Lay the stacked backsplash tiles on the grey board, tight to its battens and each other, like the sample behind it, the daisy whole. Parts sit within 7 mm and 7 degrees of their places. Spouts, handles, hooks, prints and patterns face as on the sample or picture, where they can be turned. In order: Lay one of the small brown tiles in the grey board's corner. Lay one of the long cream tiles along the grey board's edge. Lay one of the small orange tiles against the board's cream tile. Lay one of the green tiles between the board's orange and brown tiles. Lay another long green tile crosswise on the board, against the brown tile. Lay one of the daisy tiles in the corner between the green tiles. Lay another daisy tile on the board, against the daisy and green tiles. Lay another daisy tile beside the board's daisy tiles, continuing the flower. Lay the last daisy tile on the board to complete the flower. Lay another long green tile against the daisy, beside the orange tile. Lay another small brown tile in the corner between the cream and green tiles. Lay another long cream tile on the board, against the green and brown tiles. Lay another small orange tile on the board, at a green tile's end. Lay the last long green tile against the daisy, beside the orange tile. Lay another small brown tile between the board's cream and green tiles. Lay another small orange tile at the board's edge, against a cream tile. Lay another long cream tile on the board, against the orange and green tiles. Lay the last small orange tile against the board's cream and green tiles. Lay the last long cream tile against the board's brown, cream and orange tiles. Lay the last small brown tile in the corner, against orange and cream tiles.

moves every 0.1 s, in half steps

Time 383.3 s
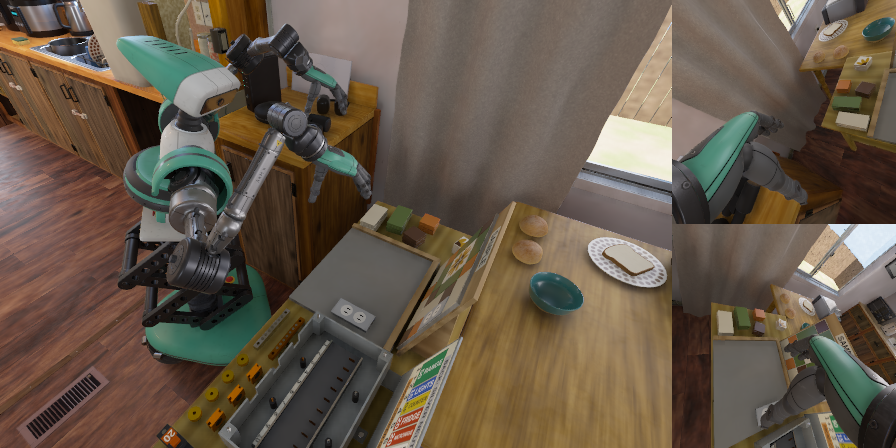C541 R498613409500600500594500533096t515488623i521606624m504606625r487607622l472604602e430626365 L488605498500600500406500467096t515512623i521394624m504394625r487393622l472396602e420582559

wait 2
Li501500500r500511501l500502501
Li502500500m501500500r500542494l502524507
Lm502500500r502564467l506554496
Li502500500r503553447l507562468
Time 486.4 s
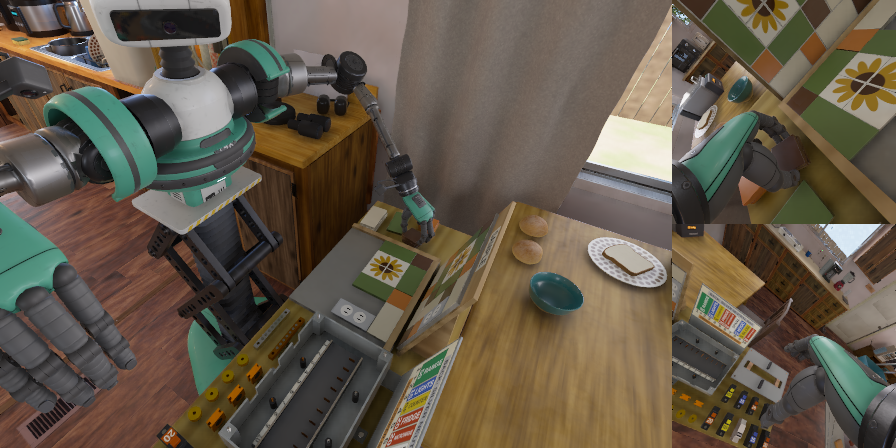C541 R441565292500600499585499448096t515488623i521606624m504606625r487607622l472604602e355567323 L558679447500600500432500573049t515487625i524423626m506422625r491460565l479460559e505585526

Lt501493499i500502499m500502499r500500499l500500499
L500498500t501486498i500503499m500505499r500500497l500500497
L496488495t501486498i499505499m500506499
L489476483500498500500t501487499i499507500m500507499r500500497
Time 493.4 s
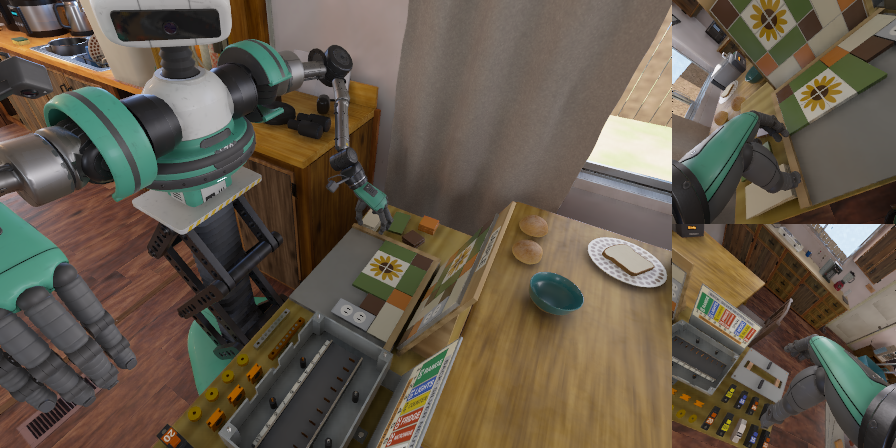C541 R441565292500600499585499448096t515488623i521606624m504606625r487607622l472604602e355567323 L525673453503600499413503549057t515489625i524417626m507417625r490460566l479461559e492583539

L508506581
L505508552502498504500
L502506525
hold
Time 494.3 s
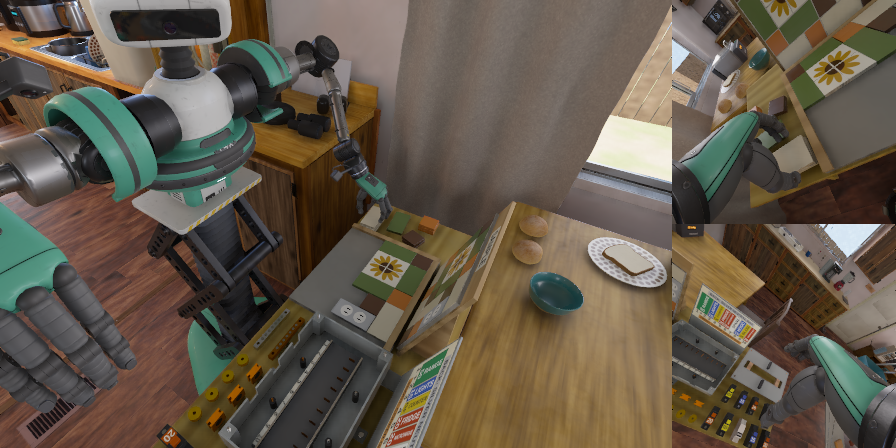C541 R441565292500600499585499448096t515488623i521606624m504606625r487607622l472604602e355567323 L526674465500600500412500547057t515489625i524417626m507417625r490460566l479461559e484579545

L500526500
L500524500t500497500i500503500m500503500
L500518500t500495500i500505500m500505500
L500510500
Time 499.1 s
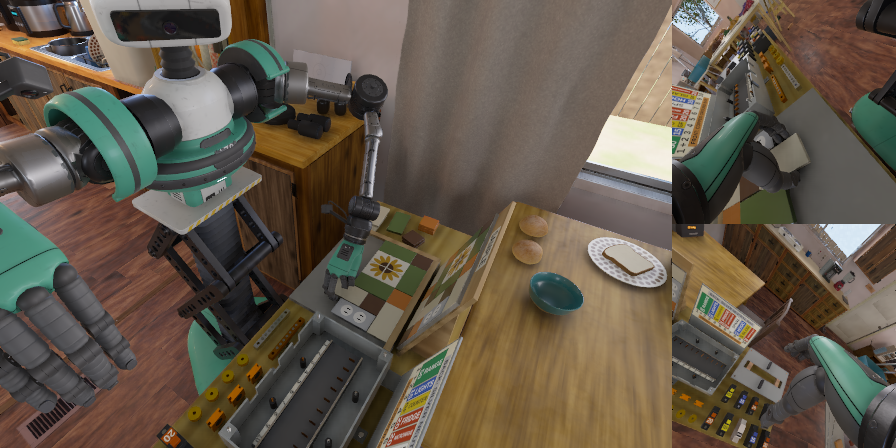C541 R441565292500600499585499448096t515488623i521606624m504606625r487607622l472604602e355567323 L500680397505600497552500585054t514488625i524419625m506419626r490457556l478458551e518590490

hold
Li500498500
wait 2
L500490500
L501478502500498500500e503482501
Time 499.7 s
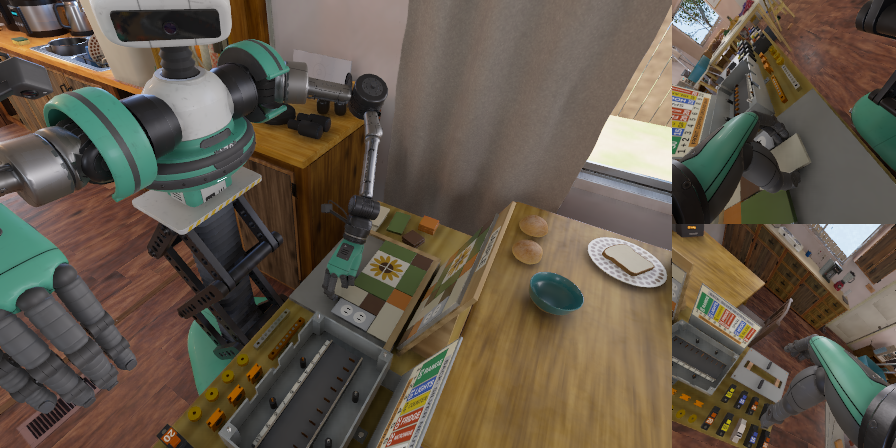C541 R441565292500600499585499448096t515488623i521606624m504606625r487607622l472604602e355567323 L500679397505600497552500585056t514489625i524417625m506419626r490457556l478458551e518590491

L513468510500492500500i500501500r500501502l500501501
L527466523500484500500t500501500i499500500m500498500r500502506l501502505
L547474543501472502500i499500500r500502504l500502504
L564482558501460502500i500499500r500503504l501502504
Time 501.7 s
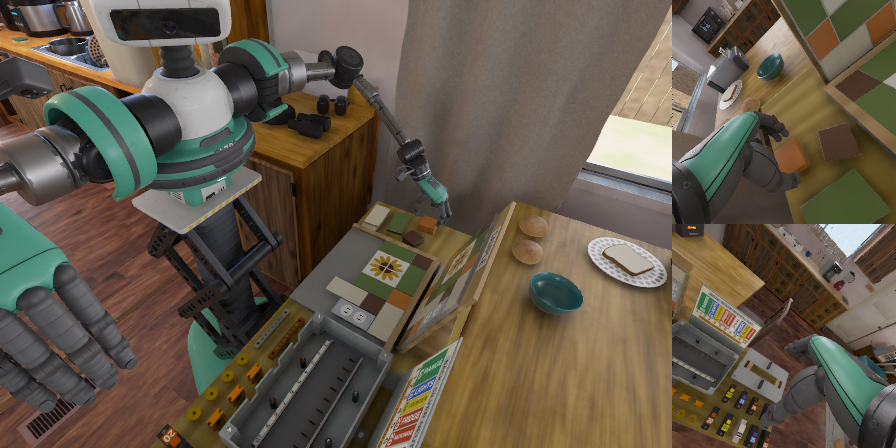C541 R441565292500600499585499448096t515488623i521606624m504606625r487607622l472604602e355567323 L572673461500600500417500556057t514489625i524417625m506417626r490460566l479461559e502582529

L514506513
hold
hold
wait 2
L500508500500498500500
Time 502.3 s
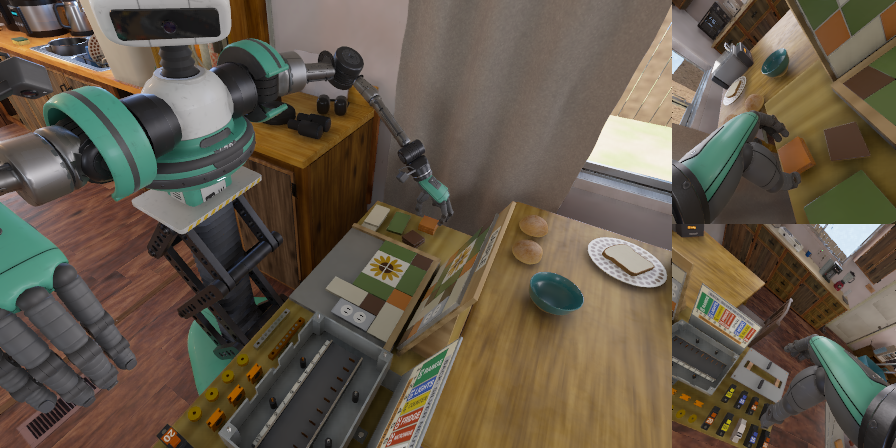C541 R441565292500600499585499448096t515488623i521606624m504606625r487607622l472604602e355567323 L573674463500600500415500553057t514489625i524417625m506417626r490460566l479461559e503582529

L500516500
L500524500500498500500e512502486
L497524499t501498500i500503500m500503500
L500516500t501495500i500505500m500506500
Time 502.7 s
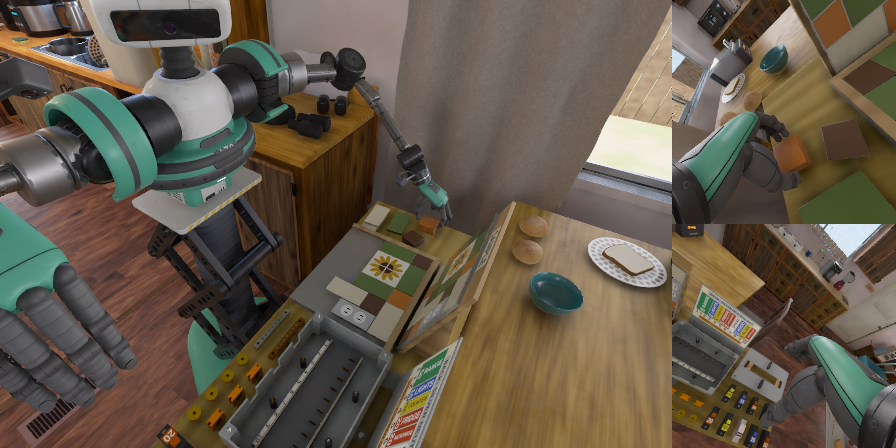C541 R441565292500600499585499447096t515488623i521606624m504606625r487607622l472604602e355567323 L573679463500600500414500551057t515489625i524418625m506417626r490460566l479461559e504583527

L500508500i500505500
Lt500496500i500505500m500506499
L498502501t500501500i500505500m500501499
Lt500497500i499501500m500502499
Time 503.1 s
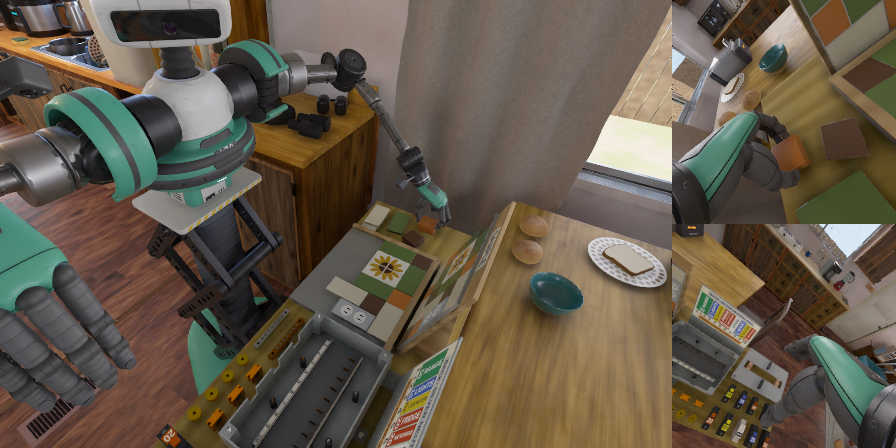C541 R441565292500600499585499447096t515488623i521606624m504606625r487607622l472604602e355567323 L573680463500600500414500551049t515487625i524423625m506423625r490460566l479461559e504583527

Lt500491499i499502500m500504499r500500498l500500499
L500498500t501485498i499503499m500506499r500500497l500500497
L495490498i500505499l501500497
L484480494t501486498i500507499m500508498r500500497
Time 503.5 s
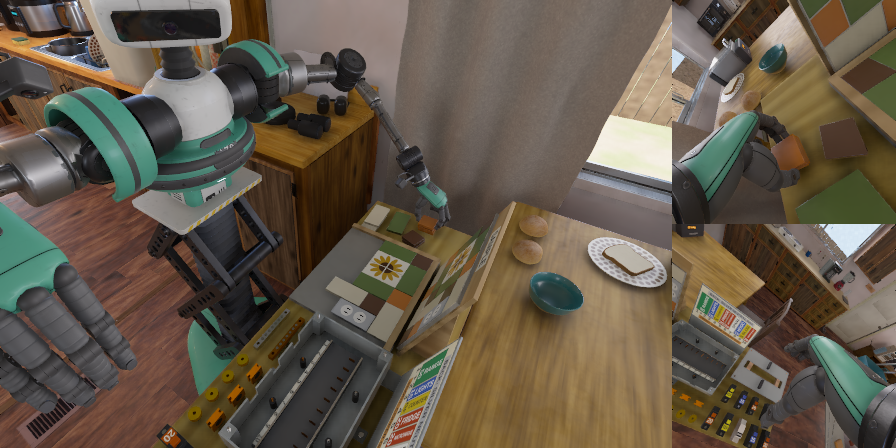C541 R441565292500600499585499448096t515488623i521606624m504606625r487607622l472604602e355567323 L573679463500600500414500551047t515485624i524423625m507423625r490460563l479461557e504583527

L461478484r500500497l501499497
L436482477
L420488469500502500500r500500497
L412492466r500499497l500500498
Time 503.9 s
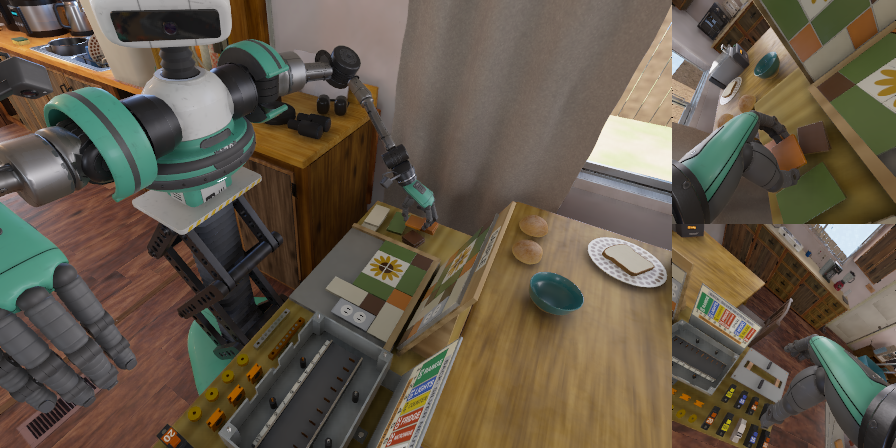C541 R441565292500600499585499448096t515488623i521606624m504606625r487607622l472604602e355567323 L559675458501600500414500552047t515485624i524423625m507423625r490460560l479460554e500583532

L407496465
L405500464
L404500462500502500500r499499498l500499498
L404500462
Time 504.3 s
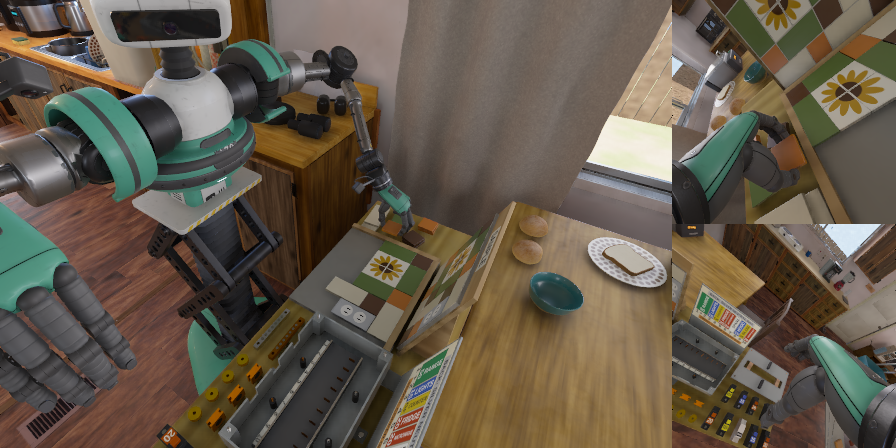C541 R441565292500600499585499448096t515488623i521606624m504606625r487607622l472604602e355567323 L542675451501600500415501552047t515485624i524423625m507423625r490459558l479460553e498583534

L406504464501502502500
L412506468
L435506475r500498499l500499499e512508486
L459508485498502501500e511504485
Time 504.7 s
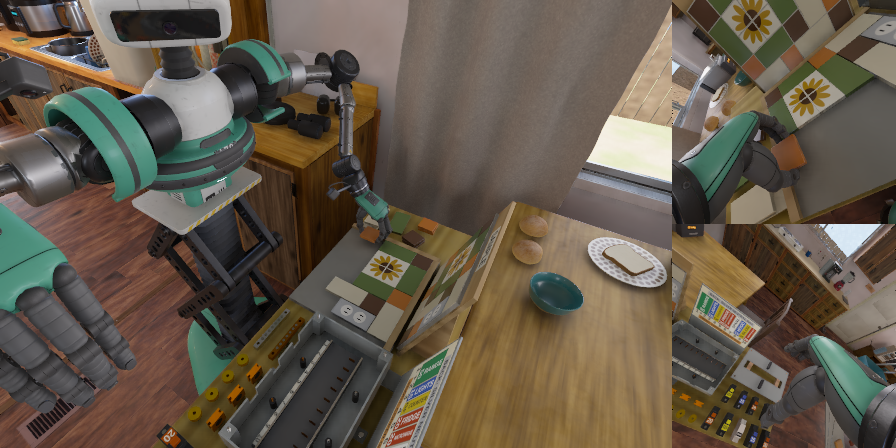C541 R441565292500600499585499448096t515488623i521606624m504606625r487607622l472604602e355567323 L524676444500600501415500553047t515485624i524423625m507423625r490458556l478459551e499585532

L482506493
hold
hold
hold
hold
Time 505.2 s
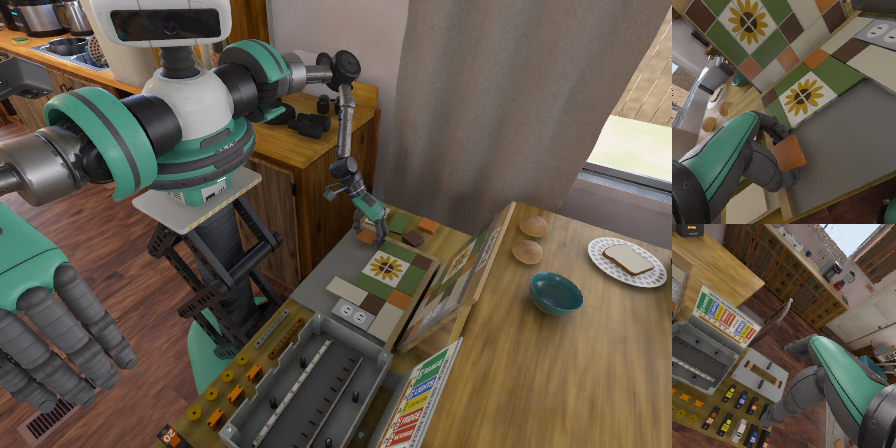C541 R441565292500600499585499448096t515488623i521606624m504606625r487607622l472604602e355567323 L522677443500600500416500554047t515485624i524423625m507423625r490457556l478458550e500585531

L499502498502500499500
L498508496
L499512498
L500516500t501490499i499505500m499506499
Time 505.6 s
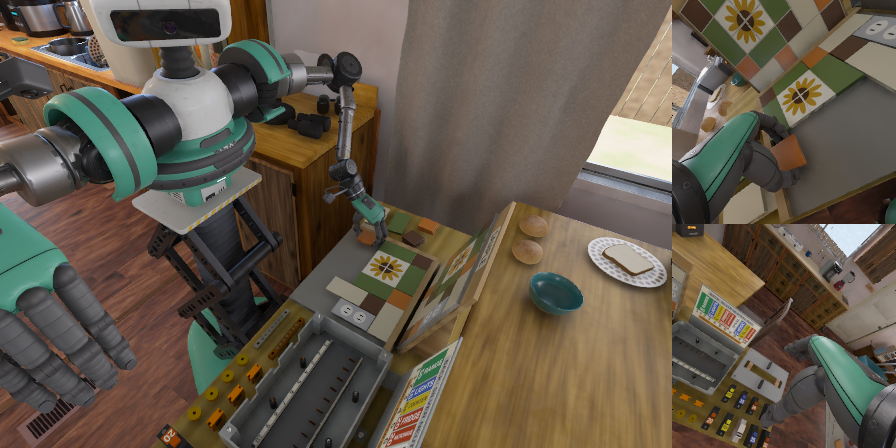C541 R441565292500600499585499448096t515488623i521606624m504606625r487607622l472604602e355567323 L522679443500600501416500554047t515485624i524423625m507423625r490457556l478458550e501586530

L502512504t500497500i500502500m500502500
L504508505500498500500t500501500i500499500m500499500
Lt500501500i500499500
L501500502t500501500i500498500m500498500
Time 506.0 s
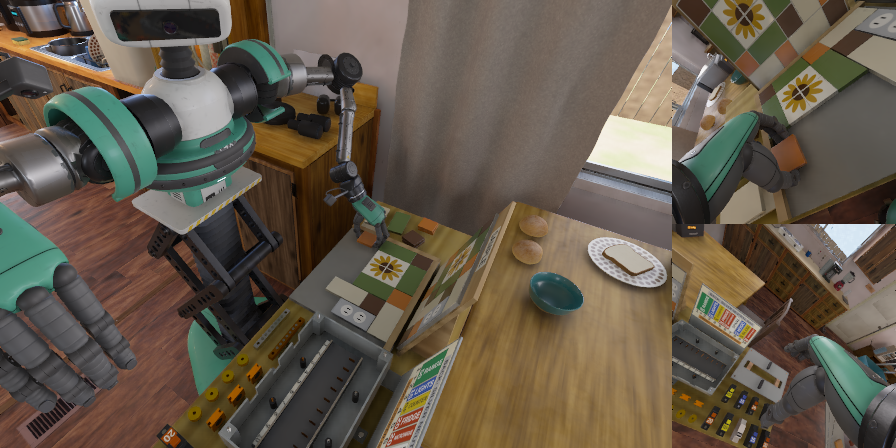C541 R441565292500600499585499448096t515488623i521606624m504606625r487607622l472604602e355567323 L523680444500600501415500553050t515487624i524422625m507421625r490457556l478458550e501587530

Lt500502500i500498500m500498500
L498498501499500498500
L497494503493500490500t500501500r500501501l500500501
L496490506488502481500i500499500m500499500r500502504l500502503
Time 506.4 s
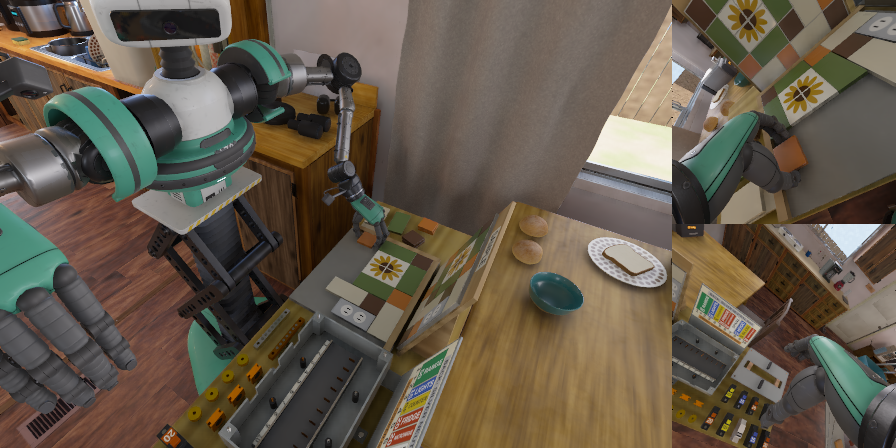C541 R441565292500600499585499448096t515488623i521606624m504606625r487607622l472604602e355567323 L522680444505600498415505553053t515488625i524420625m507420625r490457556l478458551e501587530

L500490504484502478500l501503504
L504492498489500483500r500502506l500501504
L516496491493500490500t500499500r500500504l501500503
L526498485r500500503l500500502
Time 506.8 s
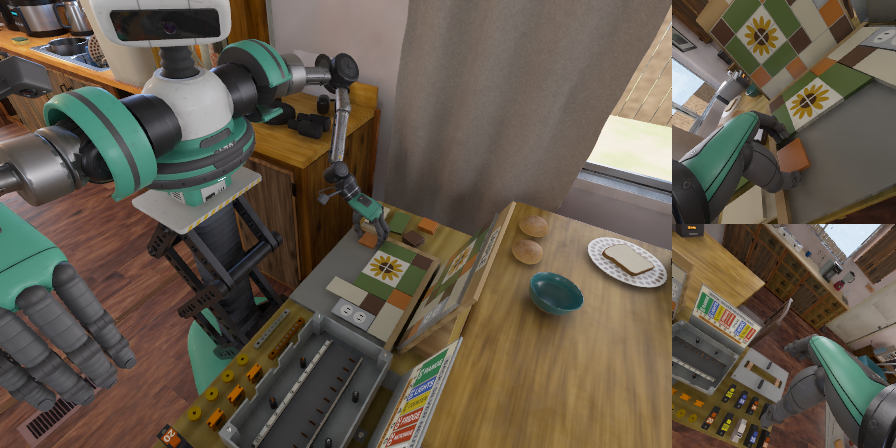C541 R441565292500600499585499447096t515488623i521606624m504606625r487607622l472604602e355567323 L525678443515598491417518553054t515488625i524419625m507419625r490459562l478460556e499588532

L524500485r500500502l500500502
L516500491r500500502l500500502
Lr500500502
Lr500500502l501500502
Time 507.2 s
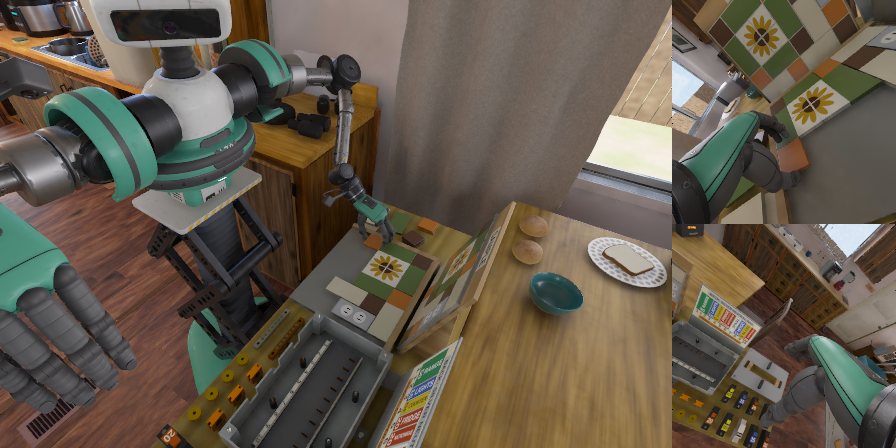C541 R441565292500600499585499448096t515488623i521606624m504606625r487607622l472604602e355567323 L527678441515598491417518553054t515488625i524419625m507419625r490459565l478460558e500588531

hold
hold
L494500502
L488496507
L488488507
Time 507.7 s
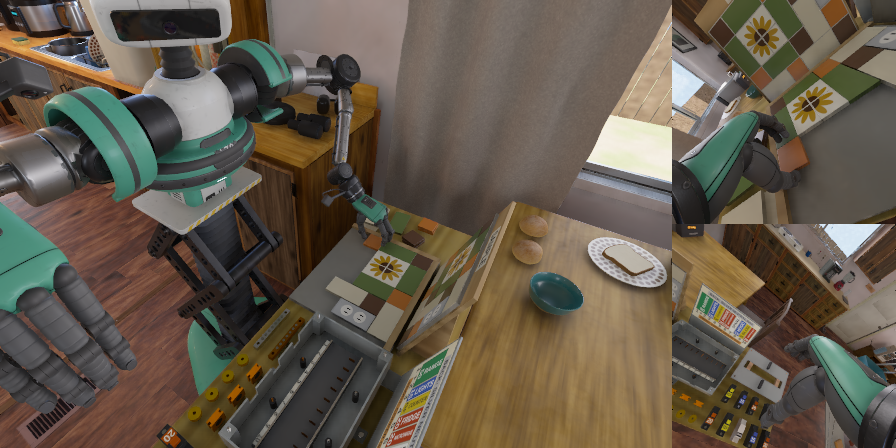C541 R441565292500600499585499448096t515488623i521606624m504606625r487607622l472604602e355567323 L526678442515598491417518553053t515488625i524419625m507419625r490459566l479460559e500588531

L496480506
L513480514501498502500l500501501
L529486527502496506500t500502500i500498500m500498500
L545492544504494509500
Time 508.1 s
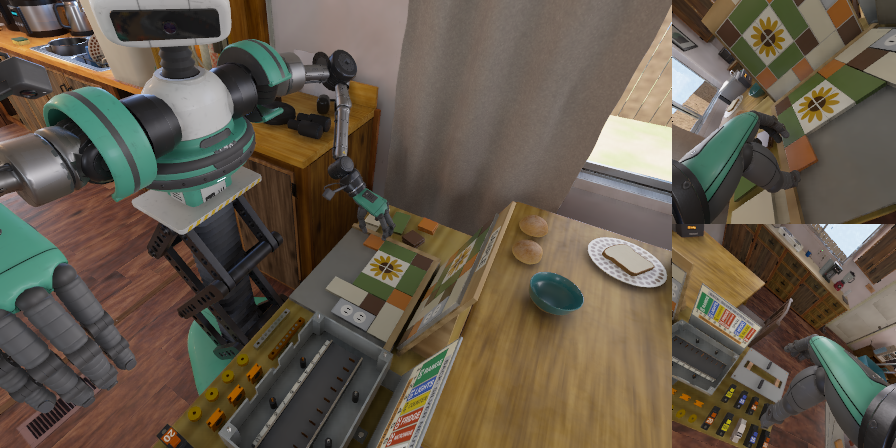C541 R441565292500600499585499448096t515488623i521606624m504606625r487607622l472604602e355567323 L527675444515599491416517552053t515488625i524419625m507419625r490459566l479461559e497585535

L557496558507492510500
L566498568507492512500
L568500569507490512500
L567506567507490512500
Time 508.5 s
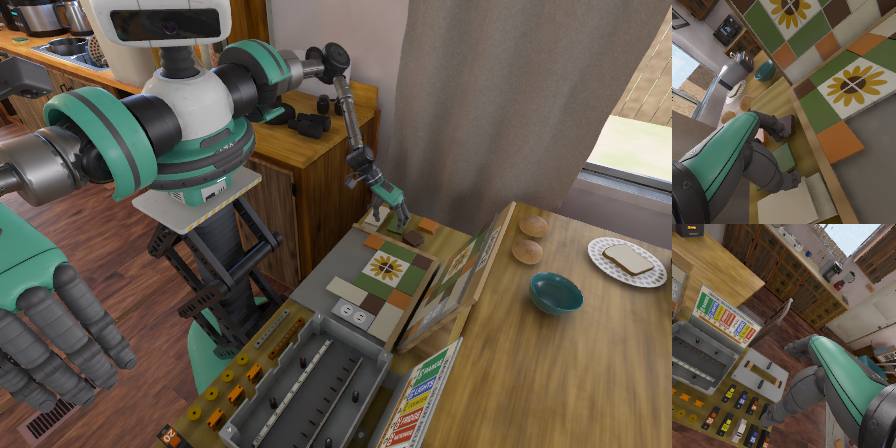C541 R441565292500600499585499448096t515488623i521606624m504606625r487607622l472604602e355567323 L541674458506600497412507547057t515489625i524418625m507417625r490459566l478461560e492582540

L560514559507492510500
L541520541503496507500
L523522523502498504500
L508514508
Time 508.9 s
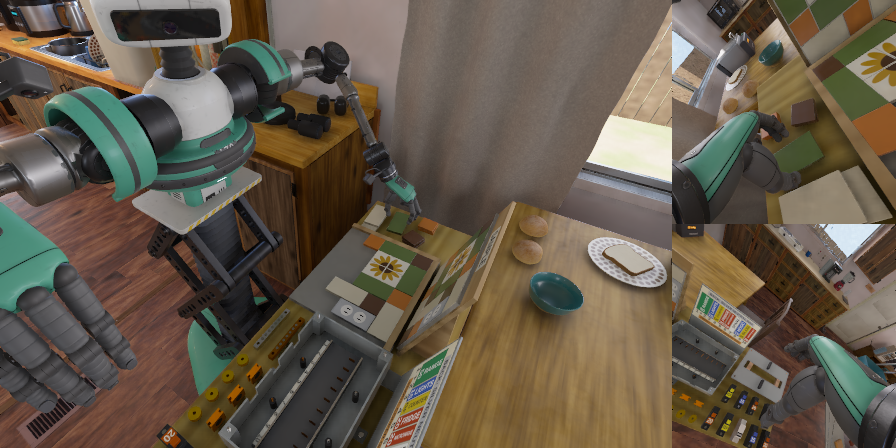C541 R441565292500600499585499448096t515488623i521606624m504606625r487607622l472604602e355567323 L550678468500600500410500544057t515489625i524418625m507417625r490459566l478461560e492582540

L501506502
hold
hold
L500498500
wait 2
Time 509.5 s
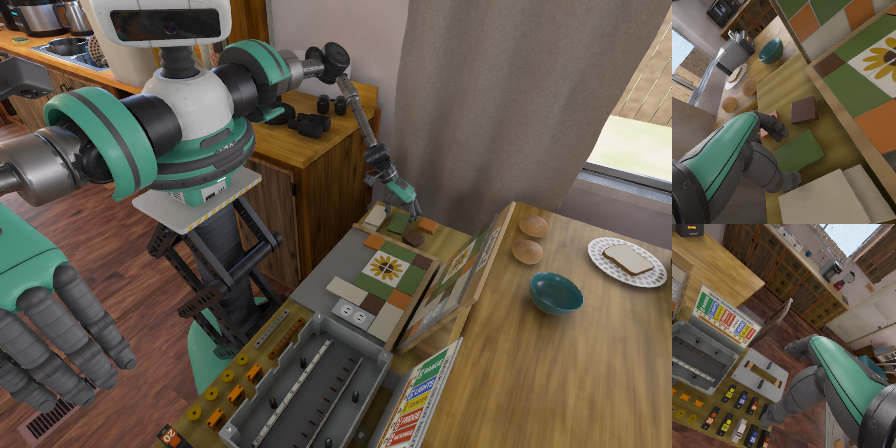C541 R441565292500600499585499448096t515488623i521606624m504606625r487607622l472604602e355567323 L550679468500600500410500544057t515489625i524418625m507417625r490459566l478461560e492582539

hold
L500508500500498500500
L500516500
L500522500
L500522500t500497500i500503500m500503500
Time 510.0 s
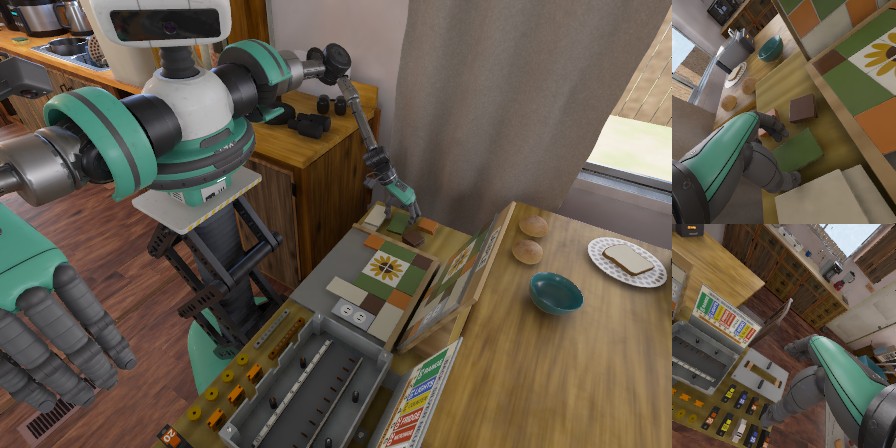C541 R441565292500600499585499448096t515488623i521606624m504606625r487607622l472604602e355567323 L550682468500600500410500543057t515489625i524418625m507417625r490459566l478461560e493583538

L500516500t500495500i500505500m500505500
L500508500
Lt500495500i500505500m500505500
L498502501t500501500i500505500m500505500
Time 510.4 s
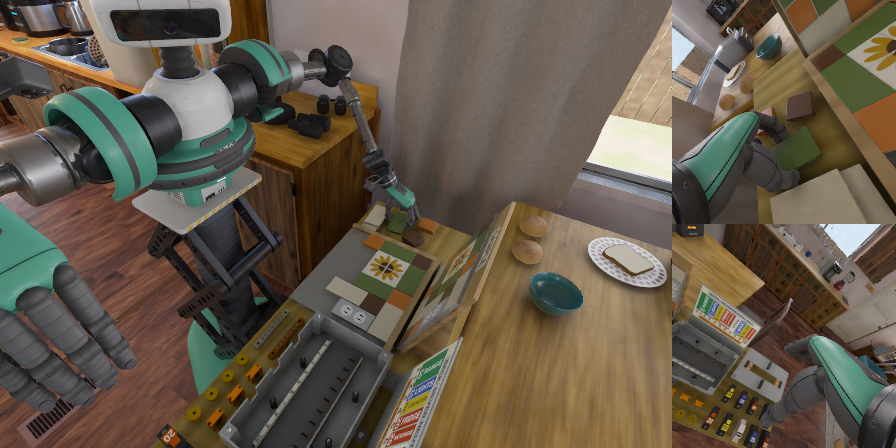C541 R441565292500600499585499448096t515488623i521606624m504606625r487607622l472604602e355567323 L550684468500600500410500543050t515486625i524422625m507422625r490459566l478461560e494584537

Lt501500500i500501500m499500500
Lt501495499i499502499m499502499l500500499
L498500501t501488499i499503500m500503499r500500497l501500498
L497488499t501485498i499505499m500505498l501499497
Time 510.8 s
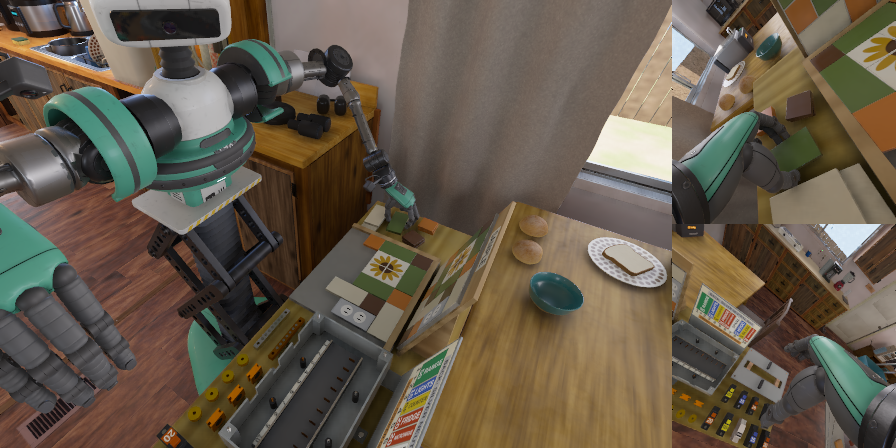C541 R441565292500600499585499448096t515488623i521606624m504606625r487607622l472604602e355567323 L550684468500600500410500543048t515486624i524423625m506423625r490459565l478461559e494584538

L494472492m500505499r500500497
L478460474500502500500t500487498i499508499m500507499r500500497l501499497
L460458456500504500500r500500497
L442468440500506500500l500500498
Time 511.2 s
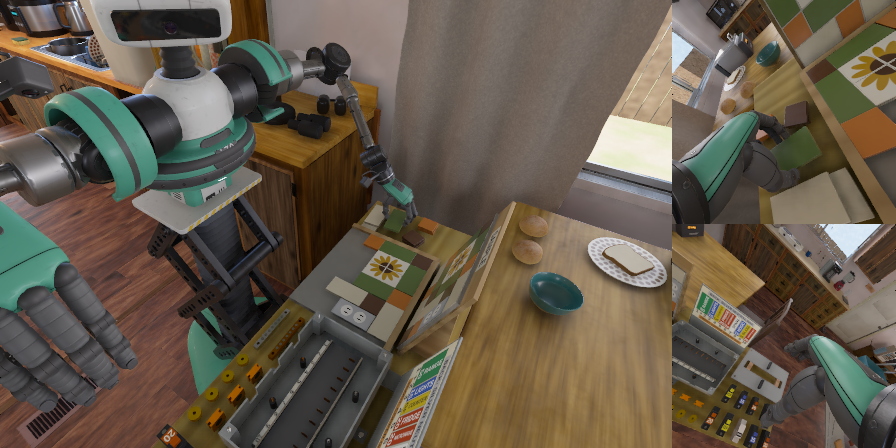C541 R441565292500600499585499448096t515488623i521606624m504606625r487607622l472604602e355567323 L547678464500600500410500544047t515484624i524423625m506423625r490459562l479460556e493582539

L435480430500506500500i500507499r500500497l500500498
L429492424501506502500e532510469
L425498421501506502500r500499497l500499498e541510459
L426498418500508500500
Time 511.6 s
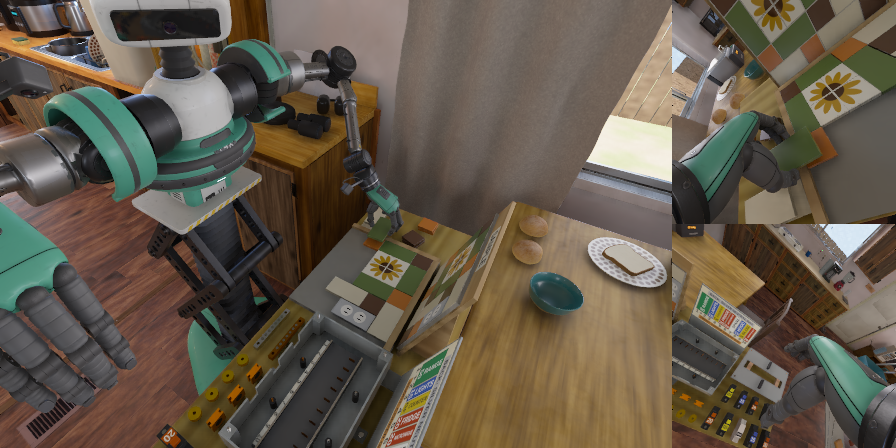C541 R441565292500600499585499448096t515488623i521606624m504606625r487607622l472604602e355567323 L531675448500600500412500548047t515485624i524423625m507423625r490459558l479460553e498584534

L425500419500508500500
L426502423500506500500r499499499l500499498
L430504427500506500500e542526435
L446506445498506501500e532520441
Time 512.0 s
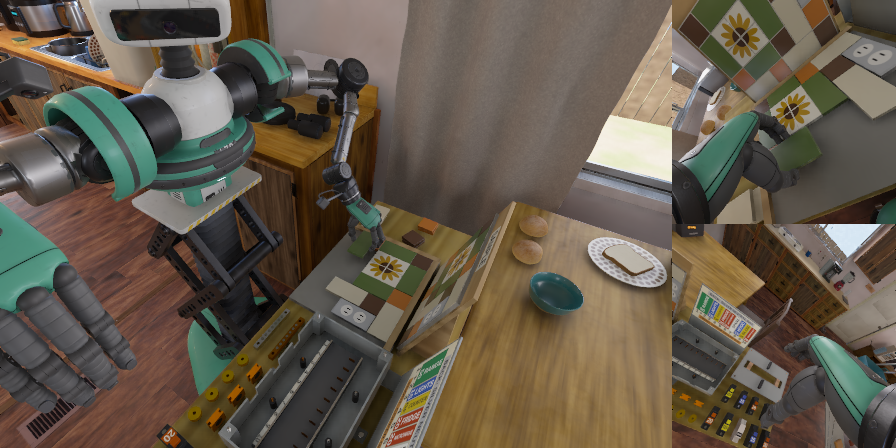C541 R441565292500600499585499448096t515488623i521606624m504606625r487607622l472604602e355567323 L516675432500600501415500552047t515485624i524423625m507423625r490458557l478459551e507589521

L467508464r500499499e520514461
L485506485e507510482
hold
hold
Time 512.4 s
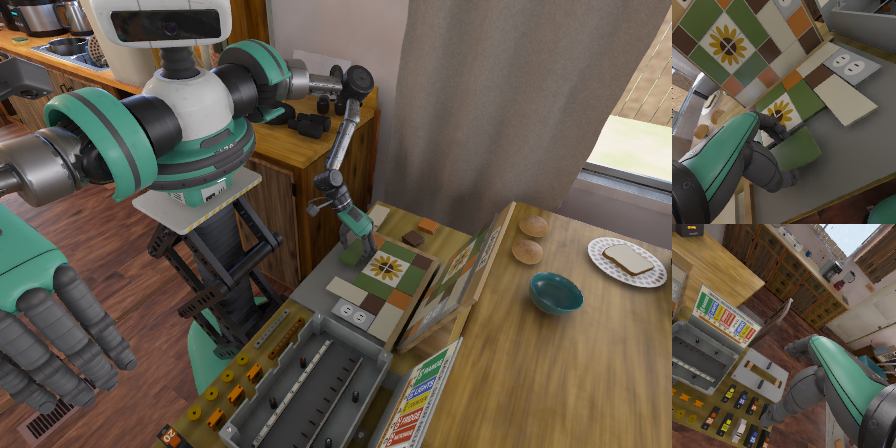C541 R441565292500600499585499448096t515488623i521606624m504606625r487607622l472604602e355567323 L512676427500600500415500553047t515485624i524423625m507423625r490457556l478458551e510591516

hold
L500498500
hold
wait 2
L501502497504498498500
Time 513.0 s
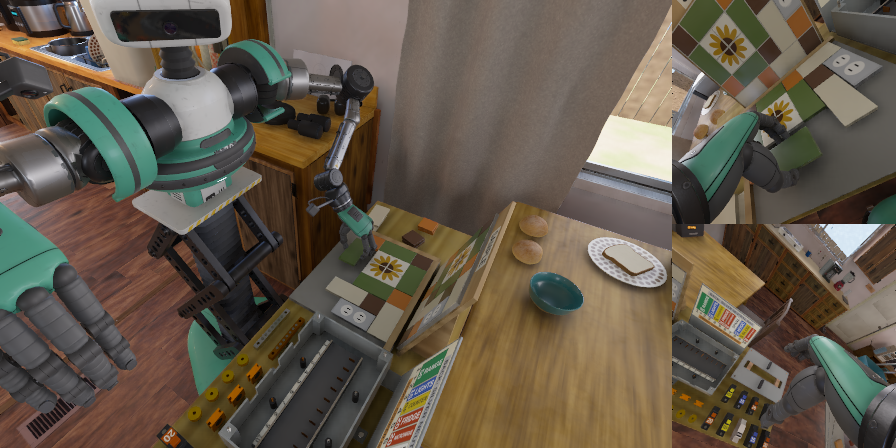C541 R441565292500600499585499448096t515488623i521606624m504606625r487607622l472604602e355567323 L512676427500600500415500553047t515485624i524423625m507423625r490457556l478458551e510591516

L503508497
L501512497504498498500
L500516500t500490499i499505500m500505499
L501514502t500497500i500502500m500502500
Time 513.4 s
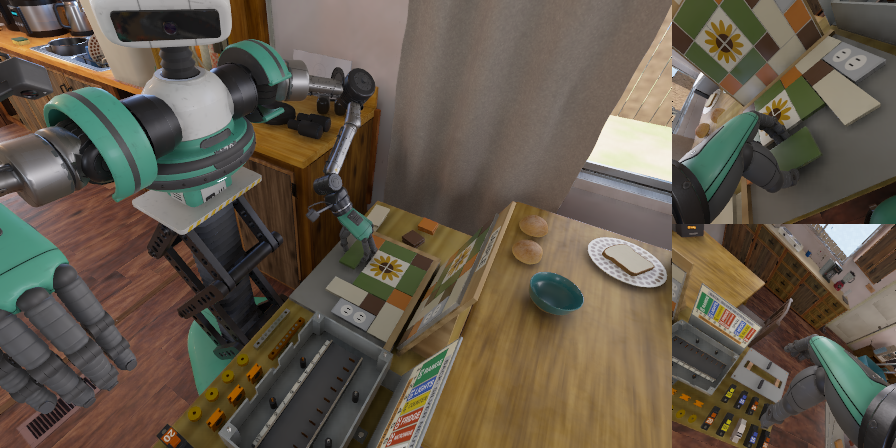C541 R441565292500600499585499448096t515488623i521606624m504606625r487607622l472604602e355567323 L512679427501600502415499552047t515485624i524423626m507423625r490457556l478458551e511593514

L502510506t500501500i500499500m500499500
L502504506t500501500i500499500m500499500
Lt500502500i500498500m500498500
Lt500502500i500498500m500498500
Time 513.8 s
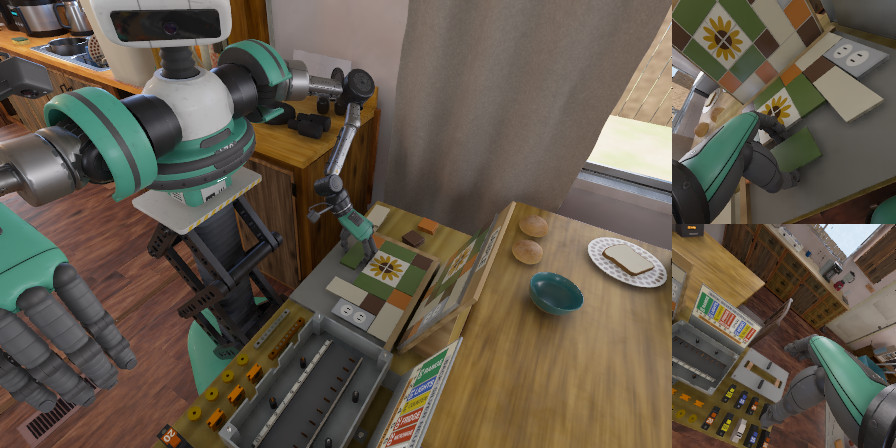C541 R441565292500600499585499448096t515488623i521606624m504606625r487607622l472604602e355567323 L513680427501600502415500552051t515487624i524421626m507421626r490457556l478458551e510593514

L500498500497500499500
L497494503492502491500t501500500i500498500m500498500r500501502l500501502
L494490507483504481500t500499500r500501504l500501503
L497490503483502479500r500503505l501502506
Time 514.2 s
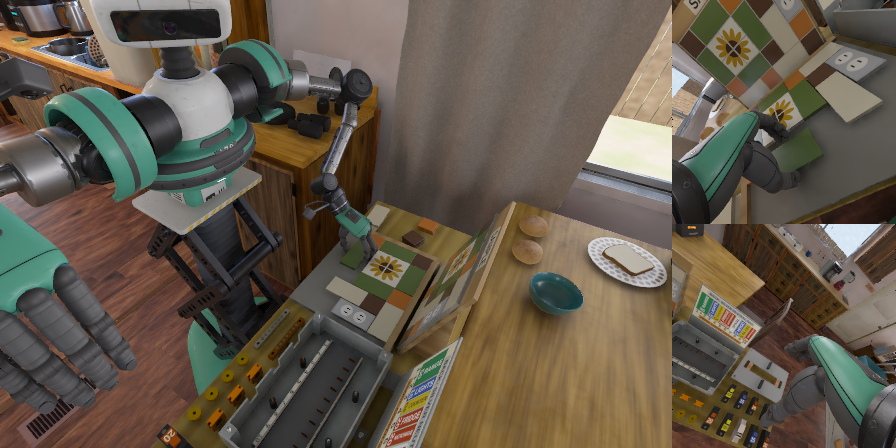C541 R441565292500600499585499448096t515488623i521606624m504606625r487607622l472604602e355567323 L512679428509599495416511553054t515488624i524419626m507419626r490458559l478459553e509594517

L504494498489500483500r500501506l500500504
L516498491494500492500r500500504l500500502
L524500485r500499503l500500502
L522498486r500500502
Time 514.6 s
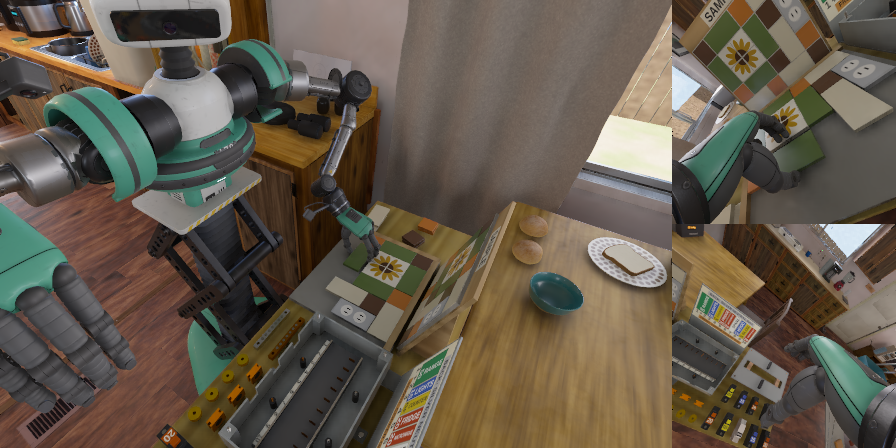C541 R441565292500600499585499447096t515488623i521606624m504606625r487607622l472604602e355567323 L516678426515598491417517553054t515488624i524419626m507419626r490459564l478460557e508595517

L516498491
Lr500501501l500500501
hold
L500500500r500500501l501500501
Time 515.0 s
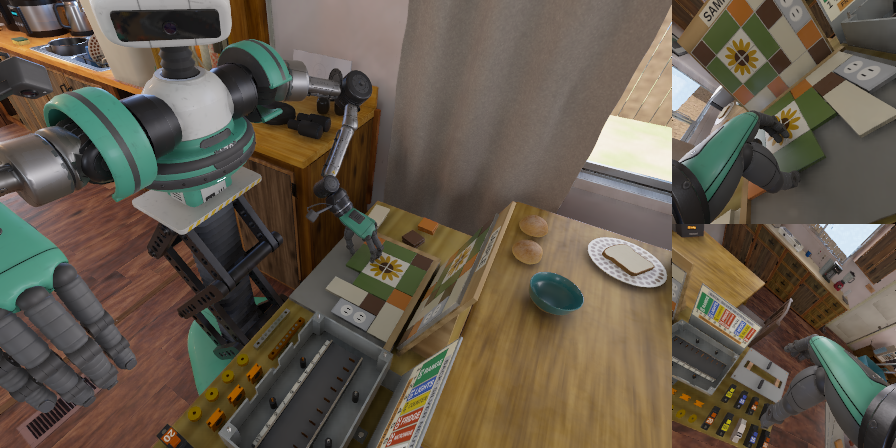C541 R441565292500600499585499448096t515488623i521606624m504606625r487607622l472604602e355567323 L517678425515598491417517553054t515488624i524419626m507419626r490460565l478460558e509595516

hold
L500500500t501500500
L493498505l500501501
L488496507t501499500
L490488507e501490502
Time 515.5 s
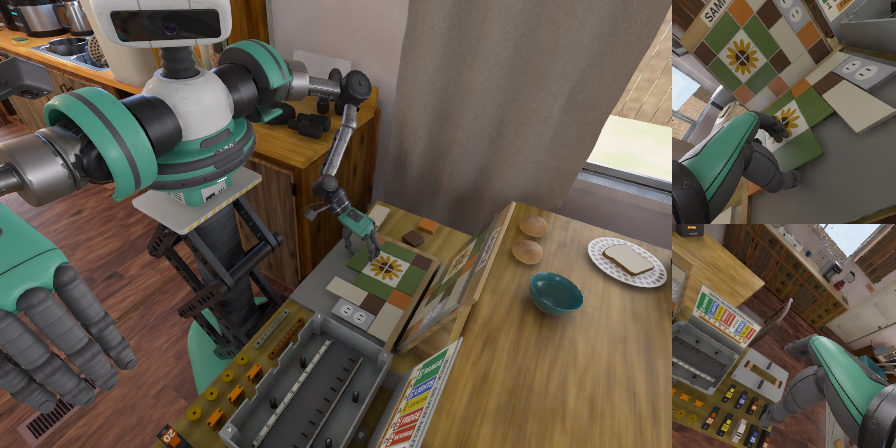C541 R441565292500600499585499448096t515488623i521606624m504606625r487607622l472604602e355567323 L516678426515598491417517553054t515488624i524419626m507419626r490460566l479461559e508595517

L497482503e500486506
L515482509501504502500
L536488518503508503500t500502500i500498500m499498500
L560492529504512505500
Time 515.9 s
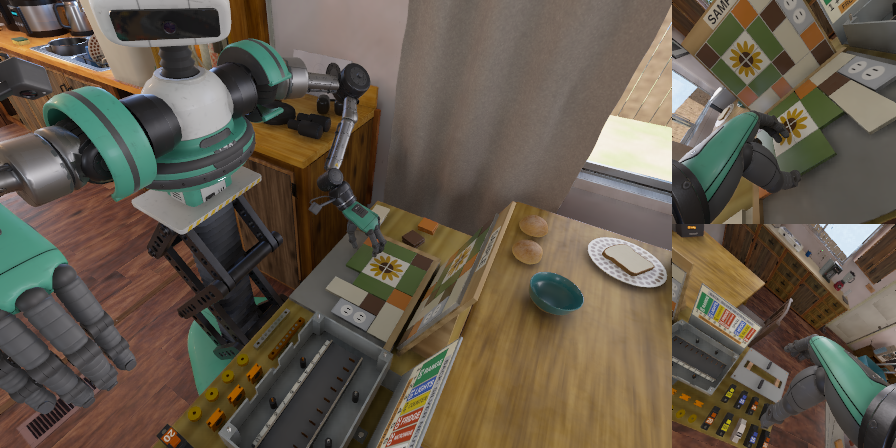C541 R441565292500600499585499448096t515488623i521606624m504606625r487607622l472604602e355567323 L520675428513599492419516556055t515488624i524418626m506418626r490460566l479461559e507591520

L575494538505516507500
L586498544506518508500
L591498546507520510500
L593500545508520509500
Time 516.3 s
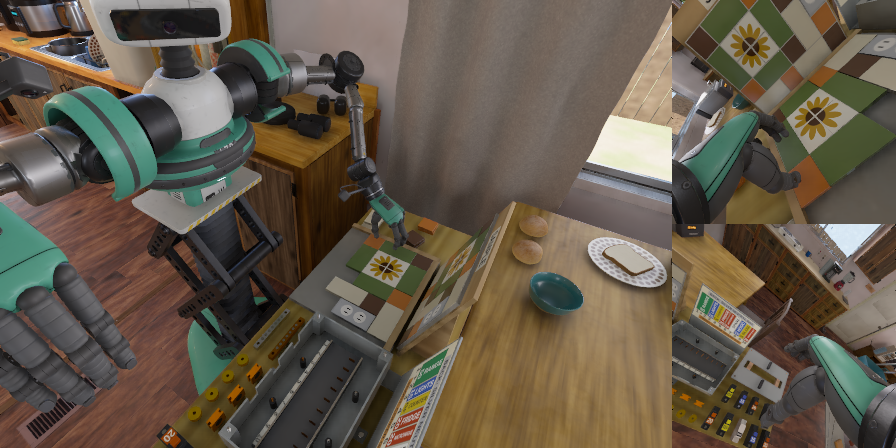C541 R441565292500600499585499448096t515488623i521606624m504606625r487607622l472604602e355567323 L538674438506600495426508567057t515489624i524417626m506417626r490460566l479461559e503585528

L593500545508522508500e500476504
L588504543508520508500
L579504538507518506500
L557508528506514504500e513496484
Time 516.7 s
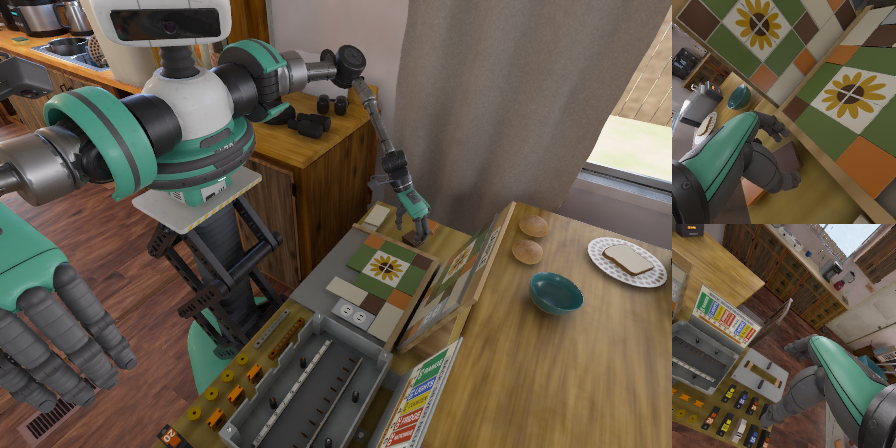C541 R441565292500600499585499447096t515488623i521606624m504606625r487607622l472604602e355567323 L555675446501600499436501577057t515489624i524417626m506417626r490460566l479461559e504581527

L536508518503508503500e507502491
L514506507
L503502503
hold
hold
